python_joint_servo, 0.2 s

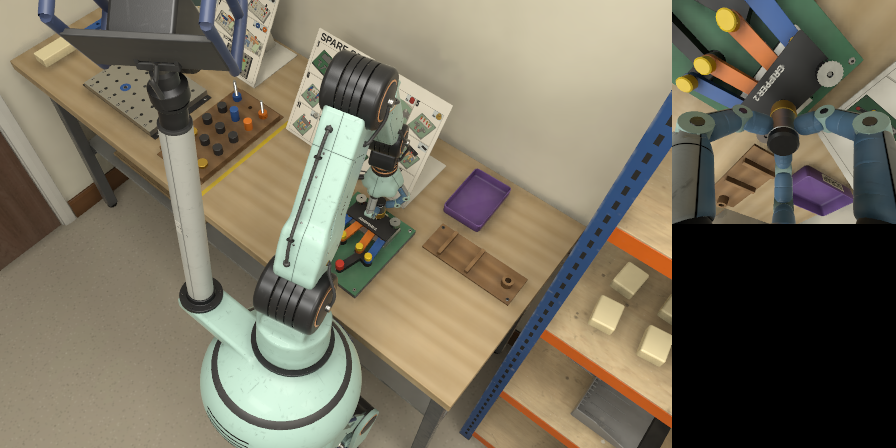R joints -13 23 125 -4 26 8, 369 92 86, 0 0 -100, 99 16 -1, 22, tips 0 -20 131, 17 9 131, -17 9 131. Torso joints 286. Base. Camera -372 -378 1322, 43 35 -83, 64 -77 0
arm.servo_j([-0.234, 0.403, 2.175, -0.073, 0.449, 0.140])
arm.gripper.move(0.022)
arm.move_thumb(0.000, -0.020, 0.131)
arm.move_index(0.017, 0.009, 0.131)
arm.move_middle(-0.017, 0.009, 0.131)
torso.move(0.286)
base.move(0.000, 0.000, 0.000)

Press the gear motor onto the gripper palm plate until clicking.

arm.servo_j([-0.236, 0.404, 2.178, -0.074, 0.444, 0.142])
arm.gripper.move(0.008)
arm.move_thumb(0.000, -0.009, 0.124)
arm.move_index(0.002, 0.001, 0.120)
arm.move_middle(-0.002, 0.000, 0.121)
